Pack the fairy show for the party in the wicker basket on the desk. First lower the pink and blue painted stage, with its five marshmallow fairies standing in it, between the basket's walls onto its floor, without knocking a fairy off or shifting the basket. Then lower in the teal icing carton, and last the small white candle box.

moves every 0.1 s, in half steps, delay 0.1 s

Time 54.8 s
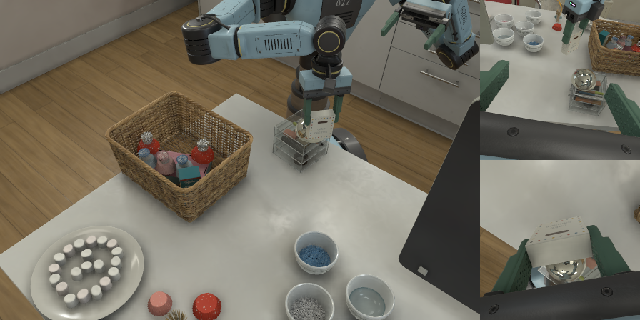C545 R546671455502599487401500485060e475632484 L603640499437533430428508569110e674684560

R382498535502514501500
R382500535500516500500
R382502535500516500500
R382502535502516501500
R385500534502516501500
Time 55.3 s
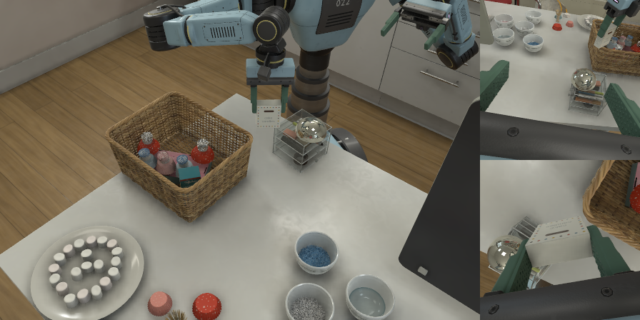C545 R514670464500599487400500498060e449635504 L603640500437533430428508569110e674684560

R385500534502516501500
R382500535502514501500
R382500535500514500500
R385502534500516500500e470520601 Le502500501
R390506534502516501500
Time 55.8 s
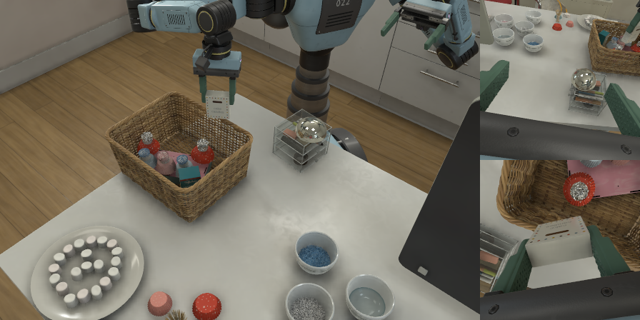C545 R482670474499599488401500513060e433638532 L603640499437533430428508569110e674684560

R395510530502516501500
R411512527500514500500e492498572
R431510520499512502500e496492558
R455508513500508503500
R474506508
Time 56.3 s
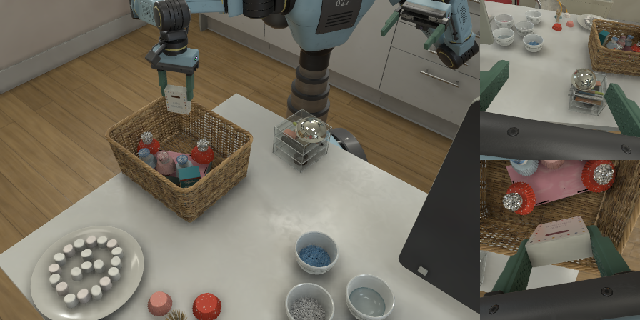C545 R456673481497599488403500526060e430640554 L603640500437533430428508569110e674684560

R489504504500502500500
hold
R500500500
hold
hold
R500508500
